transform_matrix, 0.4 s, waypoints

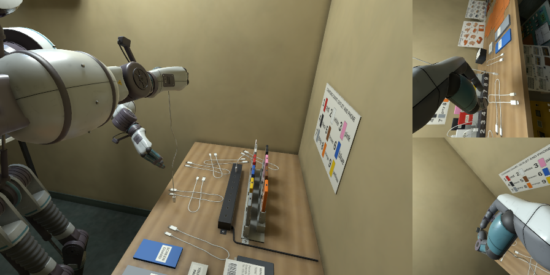R 564 -11 550, -16 95 -27, 99 16 -1, 2, tips 24 41 133, 27 71 136, 9 55 79. L 507 109 157, 64 3 -76, -25 95 -17, 10, tips 22 -36 153, 23 -80 155, 8 -54 93. Base. Camera 611 -797 718, 9 89 -44, 100 -10 2
right matrix: -0.031 0.987 -0.156 0.564 0.265 0.159 0.951 -0.011 0.964 -0.012 -0.266 0.550; gripper: 0.002; thumb: 0.024 0.041 0.133; index: 0.027 0.071 0.136; middle: 0.009 0.055 0.079
left matrix: -0.725 -0.246 0.644 0.507 -0.295 0.955 0.034 0.109 -0.623 -0.165 -0.765 0.157; gripper: 0.010; thumb: 0.022 -0.036 0.153; index: 0.023 -0.080 0.155; middle: 0.008 -0.054 0.093
base: 0.000 0.000 0.000

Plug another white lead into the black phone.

right matrix: -0.031 0.989 -0.143 0.565 0.264 0.146 0.954 -0.013 0.964 -0.008 -0.265 0.515; gripper: 0.000; thumb: 0.027 0.049 0.130; index: 0.028 0.064 0.132
left matrix: -0.732 -0.225 0.643 0.508 -0.277 0.961 0.020 0.046 -0.623 -0.164 -0.765 0.116; gripper: 0.011; thumb: 0.021 -0.036 0.153; middle: 0.008 -0.055 0.093
